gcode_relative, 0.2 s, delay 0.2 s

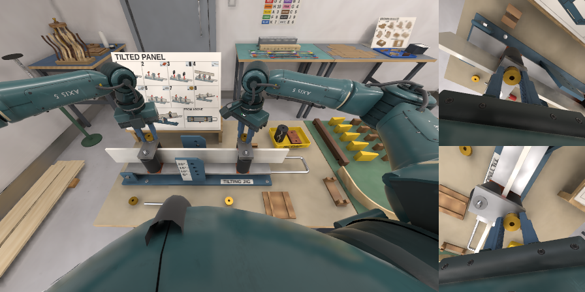R 436 -202 179, 0 0 -100, 90 44 0, 29. L 524 126 178, 0 0 -100, 6 -100 0, 29. Base. Head -15 49. Camera 104 -20 548, 64 -17 -75, -26 -97 0

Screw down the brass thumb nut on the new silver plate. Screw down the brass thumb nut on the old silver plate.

T1 G91 G1 X-0.1 Y0.0 Z0.0 A-0.1 B-0.4 C-3.0 S43.5
T2 G91 G1 X-0.3 Y0.4 Z0.4 A-0.3 B0.1 C-3.0 S43.8
